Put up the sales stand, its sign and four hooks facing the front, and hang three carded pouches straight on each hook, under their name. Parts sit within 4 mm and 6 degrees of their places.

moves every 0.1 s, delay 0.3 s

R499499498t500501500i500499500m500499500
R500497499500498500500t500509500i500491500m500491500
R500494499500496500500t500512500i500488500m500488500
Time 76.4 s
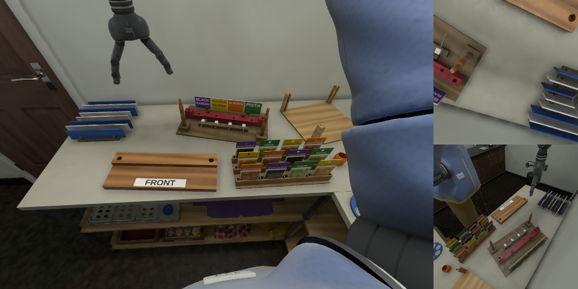C547 R434571405500600500405500469152t500408677i515590678m485590678e536467362

R503492501500493500500t500511500i500489500m500489500
R506492504500489500500t500509499i500490499m500490499
R510494508500486500500t500507499i500489499m500489499
R514498511500484500500t500506500i500489500m500489500
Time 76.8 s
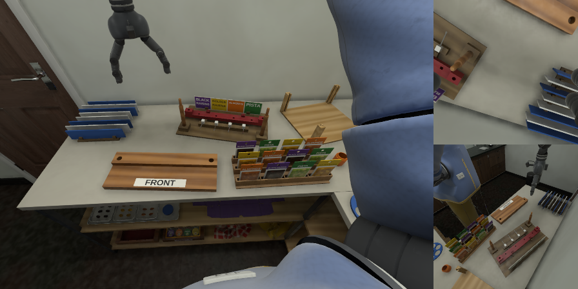C547 R435570405499600500406499465139t500418677i515580679m485580679e536466362

R517504513500483500500t500506500i500488500m500488500
R517510513501483500500t500507500i500488500m500488500e506501502
R517516513501483499500t500508500i500488500m500488500e506503503
R517522513500482499500t500508500i500488500m500488500e506507506
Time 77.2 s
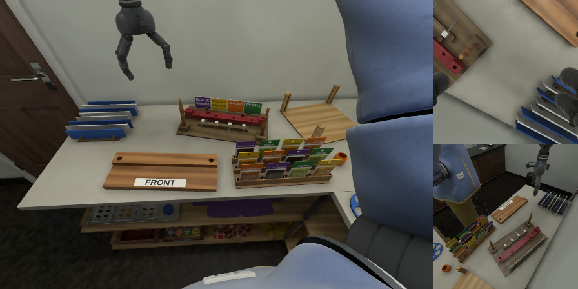C547 R440569410499600500416499445118t500427677i515567678m485567678e538464361

R517527513500482500500t500509500i500488500m500488500e507511509
R516529513500482500500t500509500i500488500m500488500e509515512
R516528512501482500500t500509500i500488500m500488500e511523518
R515529511501482500500t500509500i500488500m500488500e510523517
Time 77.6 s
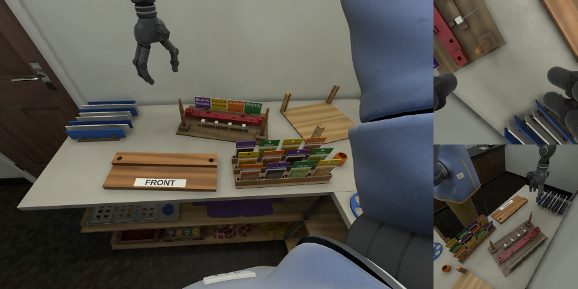C547 R448578416500600500434500425095t500436677i515553678m485553678e542465362

R513528510500483500500t500510500i500488500m500488500e508521514
R511524508500483500500t500511500i500488500m500488500e507523515
R508519505501484500500t500512500i500494500m500494500e506520513
R505516503501487500500t500512500i500495500m500495500
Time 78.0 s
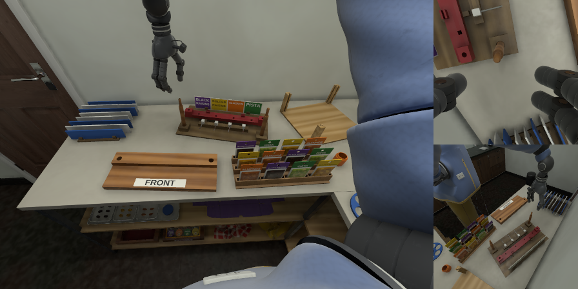C547 R455591422500600500458500409070t500447677i515539678m485539678e547473367

R501512500500492500500t500512500i500496500m500496500
R500511498500496500500t500512500e500514508
R500508499t500503499i500496499m500496499e501513508
R500503499t500509497i500491498m500491498e500508504
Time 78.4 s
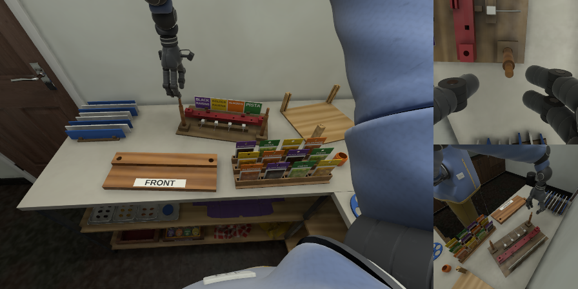C547 R458600425500600500478500402047t500461677i515530678m485530678e550479371

Rt500502500i500499500m500499500
Rt500509498i500496499m500496499
Rt500500501i500504501m500504501
Rt500499501
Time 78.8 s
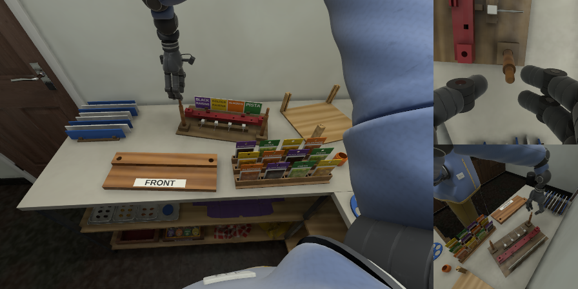C547 R459603425500600500480500402030t500471675i515523677m485523677e551482373

hold
R499498498
hold
hold
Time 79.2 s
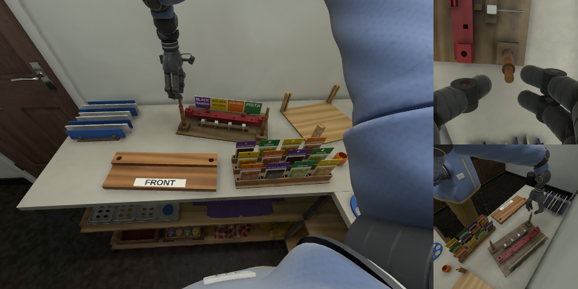C547 R459603425500600500480500402031t500472676i515526678m485526678e551482373

R499499498
R499506498
R499515498500499500500
R499520499
R499521499
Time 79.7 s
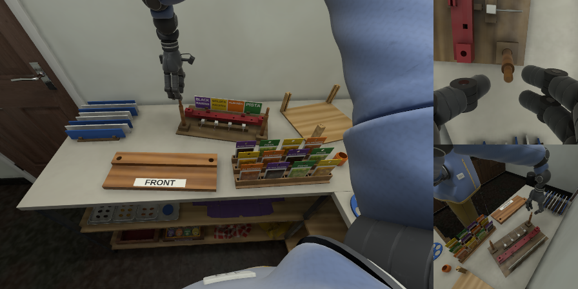C547 R458603424500600500480500402032t500472676i515526678m485526678e551482373

R499521498
R499521497501500500500
R499518498
R499515499e496510505
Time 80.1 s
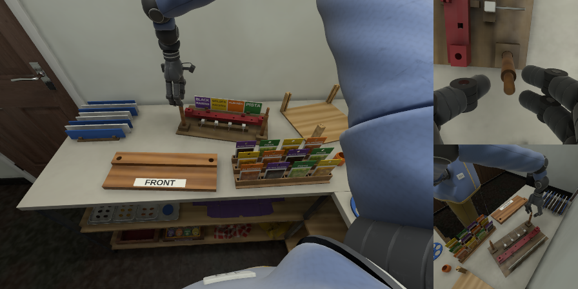C547 R458613424500600500481500402032t500472676i515526678m485526678e550487376

R500509499
hold
hold
hold
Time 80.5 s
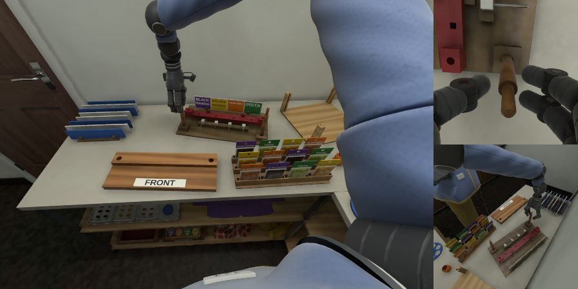C547 R458621424500600500481500402032t500472676i515526678m485526678e549492378

hold
Rt500504500i500496500m500496500
Rt500505500
Ri500495500m500495500
R499498498t500505500i500495500m500495500
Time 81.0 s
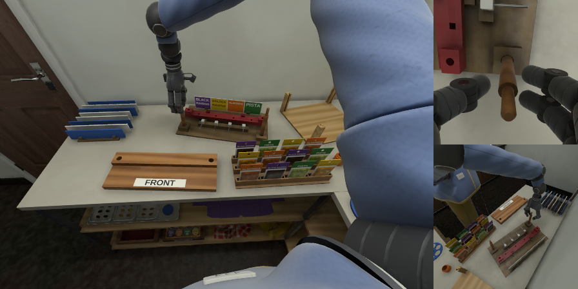C547 R458621424500600501481501402032t500472676i515526678m485526678e549492378

Rt500505500i500496500m500496500
Ri500495500m500495500
Rt500505500i500495500m500495500
Rt500505500
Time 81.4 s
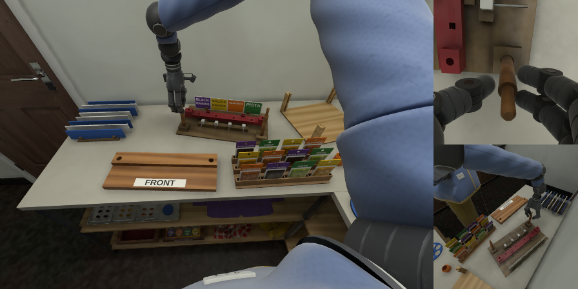C547 R458621424500600501481501402021t500478676i515521678m485521678e549492378

Ri500495500m500495500
Rt500499500i500501500m500495500
Ri500500499m500495500
Rt500506498i500496499m500498499
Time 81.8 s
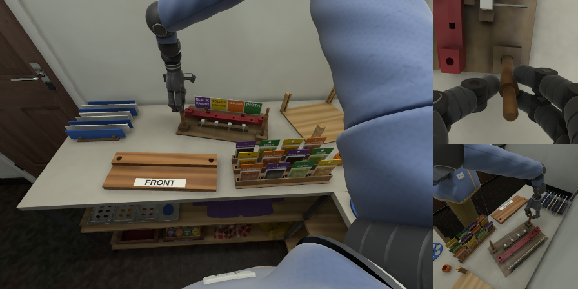C547 R458621424500600501481501402011t500483677i515517678m485516678e549492378

Rt500512496i500492498m500496498
Rm500497498
R499497499t500510496i500491497m500496498
R499489499i500490496m500496498
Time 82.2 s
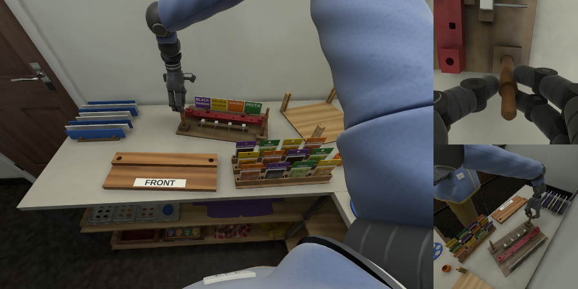C547 R458621424500600501481501402009t500483677i515516678m485512678e549492378

R499480499t500510496i500489496m500495498
R498475497
R494475494
R486478488
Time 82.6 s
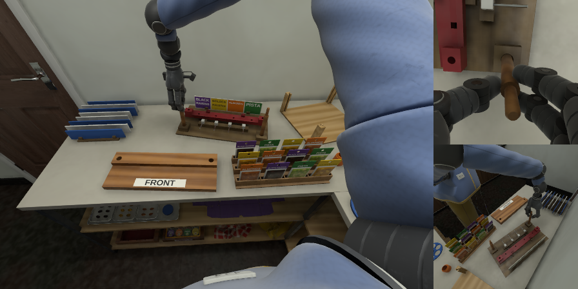C547 R458618424500600501481501402007t500485676i515516678m485512677e549491378

R477483481e483492495
R468487472499500500500e476493495
R463488467
R461490464499500500500
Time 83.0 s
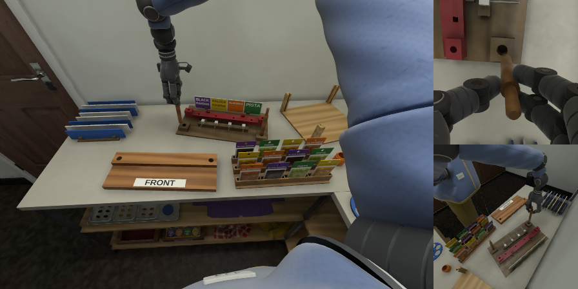C547 R454609421500600501481501402007t500485676i515516678m485512677e549486375

R461492463
R461493463
R461493462499500500500e469499494
R461494462e468499493
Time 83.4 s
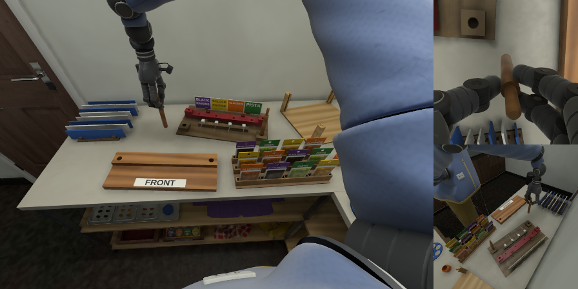C547 R438605407500600500481500402007t500485676i515516678m485512677e538483373

R461495462e468502493
R461496462e468504494
R461498463499500500500e467505493
R462502465e467507493
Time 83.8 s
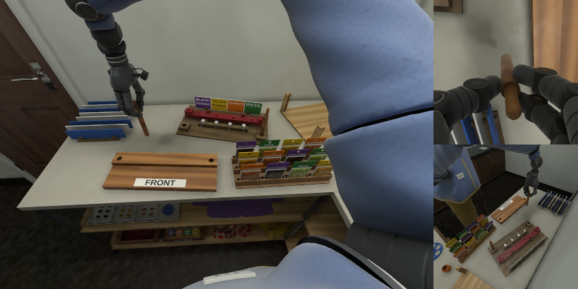C547 R421602391500600499481499402007t500485676i515516678m485512677e525482370

R465506467499500501500e468510494
R471509473499500501500e474511496
R480512481
R489515489i500488495
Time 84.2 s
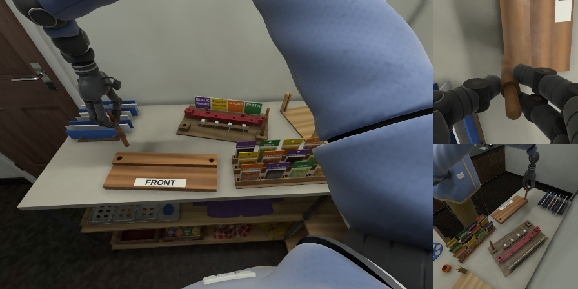C547 R404603376500600498481498402007t500485676i515516678m485512677e510483367

R496515495t500511496
R500509498
R500502499
hold
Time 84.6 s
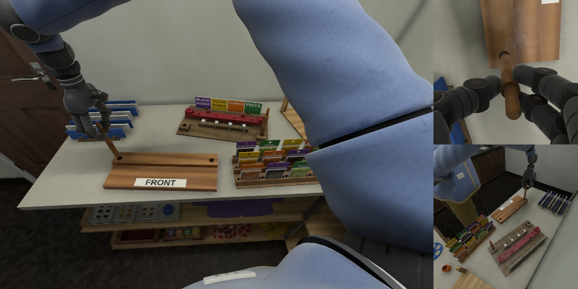C547 R397609369500600497481497402006t500485676i515516678m485512677e502488366

hold
R499502500t500512495i500487495m500495498
R499506502i500486495
R499507501500500499500m500494498
R499506499
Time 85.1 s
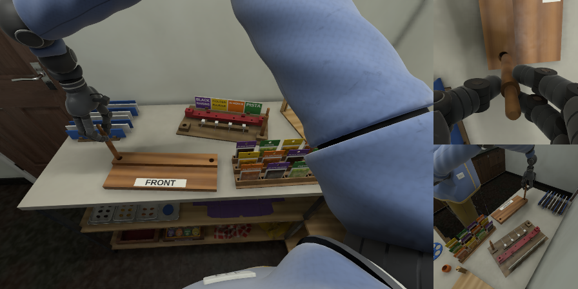C547 R396611369499600497481497402006t500485676i515516678m485512677e501489366

R499507498
R500508499t500513495i500485494
R500510499
R500511499
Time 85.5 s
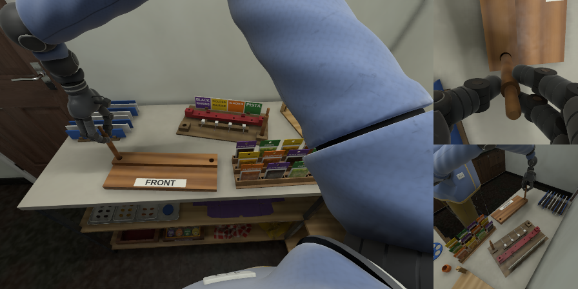C547 R396614370500600497481497402006t500485676i515516678m485512677e500491367

R500511499
R500510498
R499506498
hold
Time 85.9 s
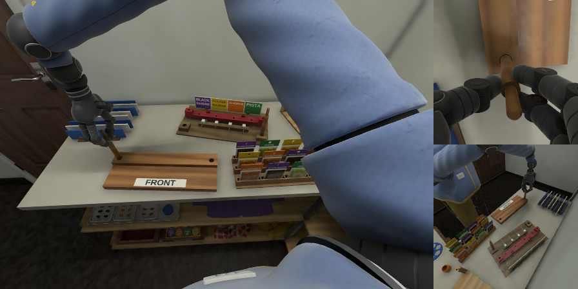C547 R396619370500600497481497402006t500486676i515516678m485512677e499494368

hold
Rt500510496i500488496m500496499
R500500499t500503499i500496499m500498500
Rt500499500i500501500m500501500
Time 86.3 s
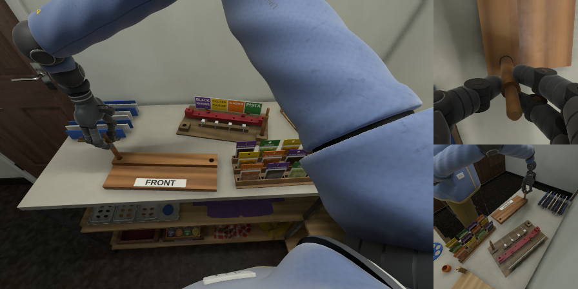C547 R396621370500600497481497402006t500486676i515516678m485512677e499496369

Rt500498500i500502500m500502500
Rt500497500i500503500m500504500
Rt500496500i500504500m500505500
Rt500487499i500512499m500515500
Rt500489500i500509499m500512500
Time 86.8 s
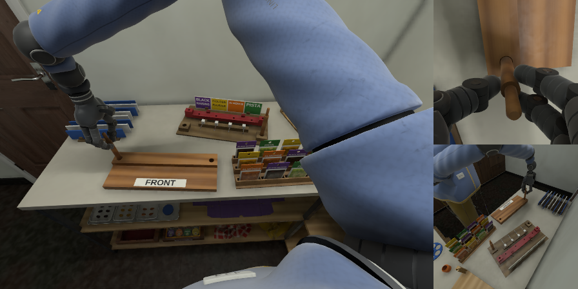C547 R396622370500600497481497402010t500483677i515518679m485513678e499496369

Rt500493500i500505500
hold
R499497499
R499490499
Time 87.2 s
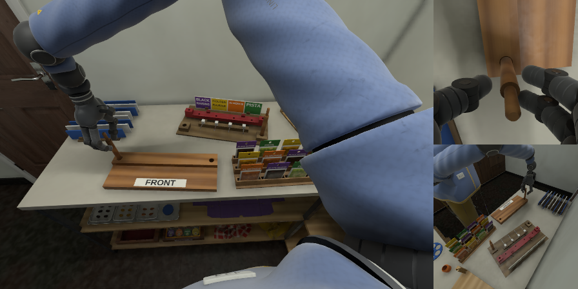C547 R396622370500600497481497402032t500472676i515528678m485525678e499496369

R500481498e500488494
R500475498
R500473499
R501473499
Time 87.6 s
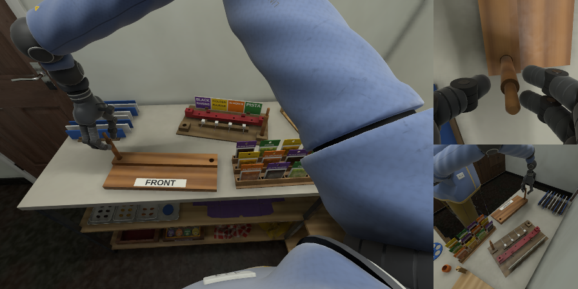C547 R396619370500600497481497402033t500472677i515527678m485527678e499495368

R503474499
R511475499
R522479499
R535485502e532487505
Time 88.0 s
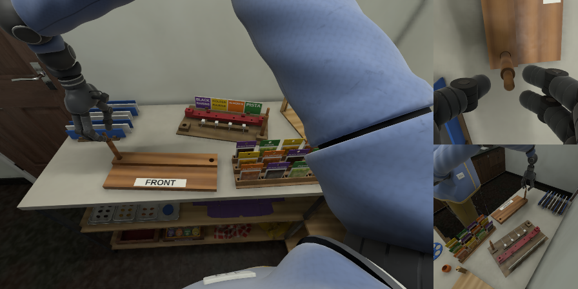C547 R397607370500600497481497402033t500472677i515527678m485527678e501488366

R544490504
R549494506500500500500
R550497507
R551499508500500499500e545497508
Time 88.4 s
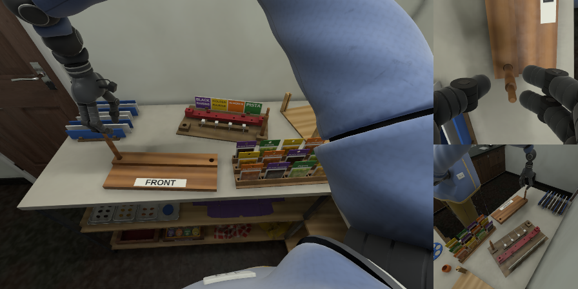C547 R409600371500600498481498402033t500472677i515527678m485527678e512482366

R550499509e545496505
R549498510e545498504
R550498512e546499503
R550498513e546499501
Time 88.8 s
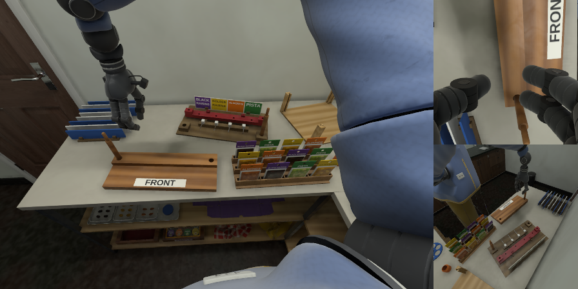C547 R431599374500600498481498402033t500472677i515527678m485527678e533479370

R549498514501500499500
R549497514
R548495514
R548495515e544501494
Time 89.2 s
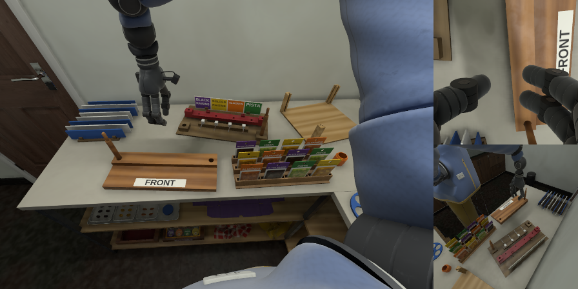C547 R453599380500600498481498402033t500472677i515527678m485527678e554478371

R549496515e544500492
R549495515e544502491
R548495515e542503490
R548494515e542504489
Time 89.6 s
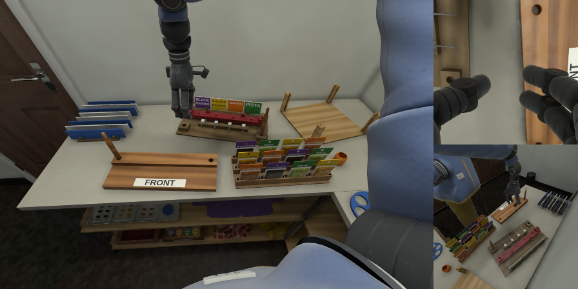C547 R475597387500600499481499402033t500472677i515527678m485527678e575478368

R548493515e542505488
R548494515e540506487
R548494515501500499500e539506486
R549495514e538507485
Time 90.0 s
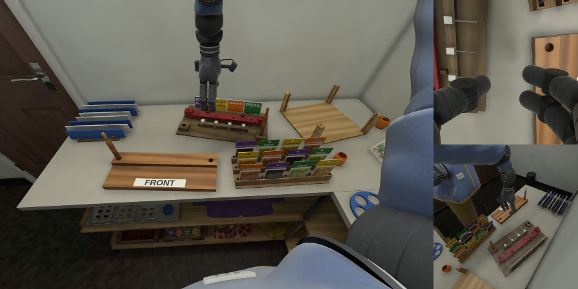C547 R497596394499600499481498402033t500472677i515527678m485527678e595479363

R549495513e537508484
R549496512e536510484
R550497512e536511484
R549501510501500499500e534513484
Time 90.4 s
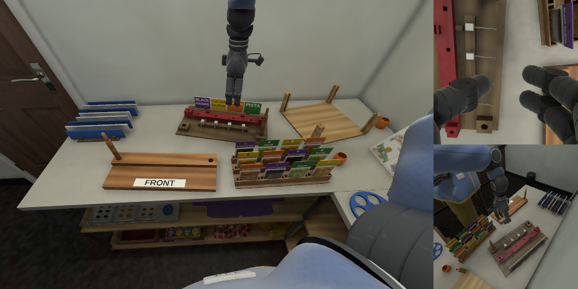C547 R519594401499600499481499402033t500472677i515527678m485527678e613481356

R547505507e533515484
R540510504e528517488
R530514502e521516492
R517517500e512514498
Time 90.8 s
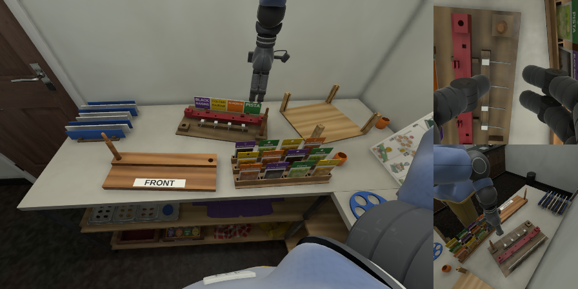C547 R541594406499600500481499402033t500472677i515527678m485527678e629486348

R505516499e506511502
R500509499e502506503
R499502499
R499498498501500500500
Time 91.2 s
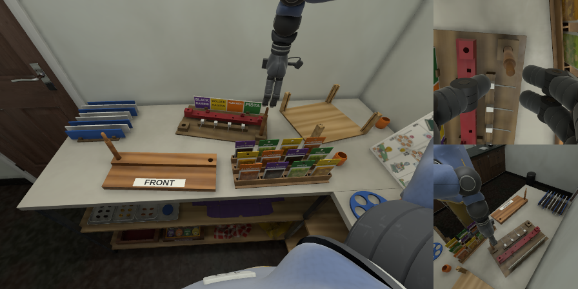C547 R552601407500600500481500402033t500472677i515527678m485527678e638492344

R499498498
R499500498
R499507498
R499515498
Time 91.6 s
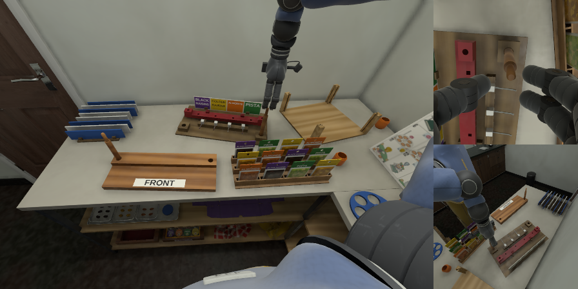C547 R553603407500600500481500402033t500472677i515527678m485527678e638494345

R500520498
R500521498
R500522497e502510504
R499521496e501509504
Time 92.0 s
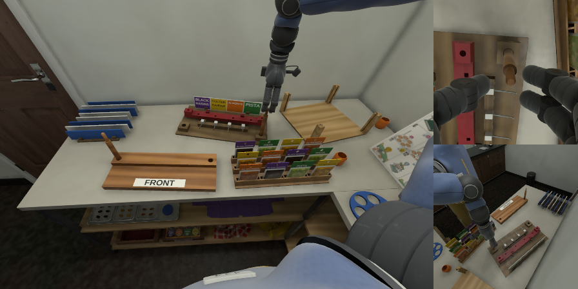C547 R552608407500600500481500402033t500472677i515527678m485527678e638496346

R499518497501500500500
R500516498e504517505
R500509499e505515503
hold
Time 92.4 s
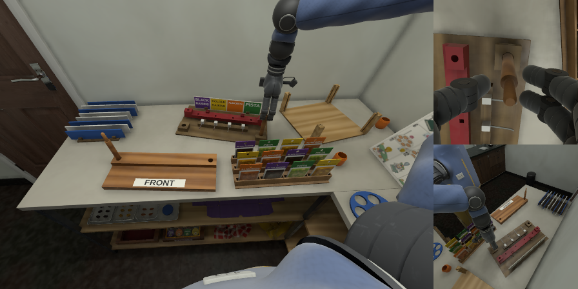C547 R552618406500600500481500402033t500472677i515527678m485527678e638499348

hold
hold
hold
hold
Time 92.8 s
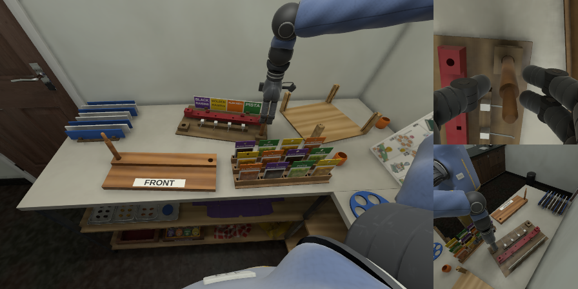C547 R553622406500600501481501402033t500472677i515527678m485527678e639503349

Rt500505500i500494500m500496500
hold
Rt500505500i500494500
Rt500505500i500494500m500496501
Rt500505500i500494500m500496501
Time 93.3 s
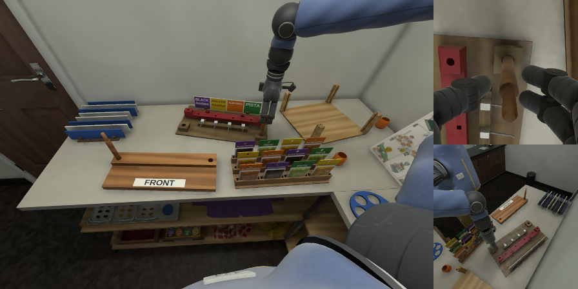C547 R553622406500600501481501402029t500474677i515525678m485525678e639503349

Rt500505500i500494500m500496500
Rt500505500i500494500m500494500
Rt500505500i500494500m500494500
Rt500499500i500499499m500495500
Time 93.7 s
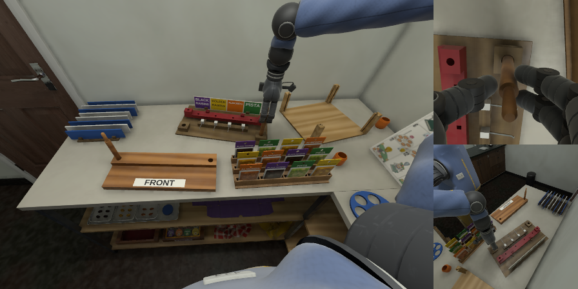C547 R553622406500600501481501402017t500480677i515518678m485521679e639503349

Rt500499500m500494500
Rt500505498i500495498m500497498
Rt500512496i500492498m500495498
Rt500514495i500490497m500495497
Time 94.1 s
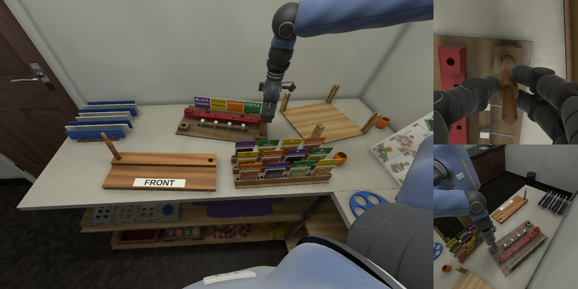C547 R553622406500600501481501402011t500482677i515515679m485516679e639503349

Rt500511496m500493497
R499493498m500492497
R499483498
R498476498
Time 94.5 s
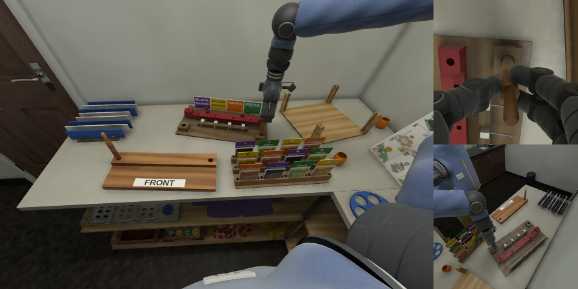C547 R553622406500600501481501402007t500485676i515513678m485515678e639503349

R495475496
R488477493
R478480487e489487503
R468485480499500500500e483486507
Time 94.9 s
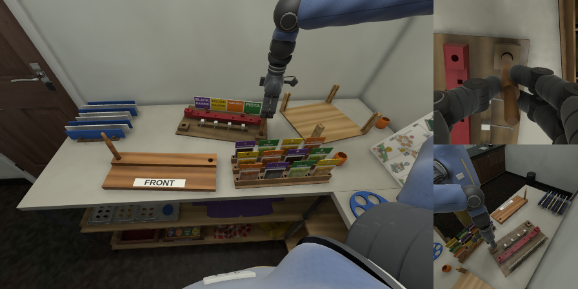C547 R552615405500600501481501402007t500485676i515513678m485515678e640501348

R460488474e478487511
R456491470499500500500t500510496i500491497e476488513
R455493469t500512495i500490496m500490496e474489513
R455494468498500501500t500513495i500489496m500489496e473490513
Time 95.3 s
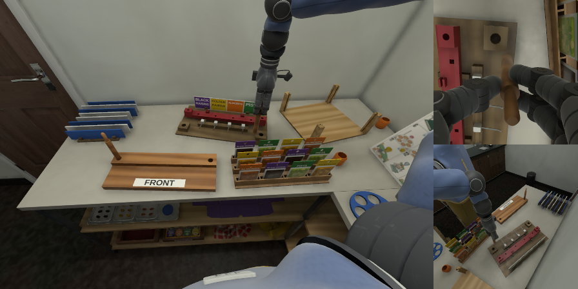C547 R541607399500600501481501402007t500485676i515513678m485515678e635495349

R455493467t500514494i500488495e472490513
R455494468e470490513
R454496468e467491514
R455498468e466493514
